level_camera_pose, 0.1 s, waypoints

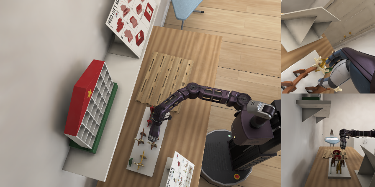R -38 1582 425, -25 97 -8, -12 -11 -99, 42, tips 13 12 105, 18 67 105, 3 67 105, -10 67 103, -23 69 92. Base. Camera 1794, -7 90 42, 100 8 0
R491896356475597492488489401042t500500500i500500500m500500500r500500500l500500500 B500500500

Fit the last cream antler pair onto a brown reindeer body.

R497895364476597492488489401042
